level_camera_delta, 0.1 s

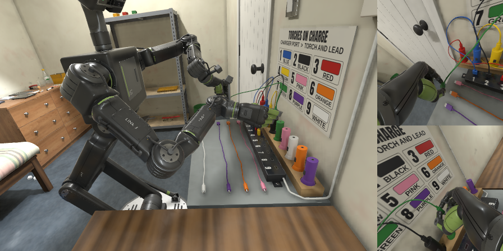R 284 287 616, 92 29 27, 31 -9 -95, 1, tips 18 35 106, 19 57 107, 6 45 64, -11 43 57, -22 41 52. L 144 318 877, 21 97 -10, -72 9 -69, 5, tips 13 -34 124, 16 -61 125, 7 -45 64, -10 -42 57, -22 -41 52. Base. Camera 1241, -5 44 90, 99 11 0

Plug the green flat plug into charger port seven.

R524508516509507493499t500506497i501495497m500500499r500500500l500501500 L507496507490493496495t501494499i501507498m500500500r500500500l500501501 B500500500
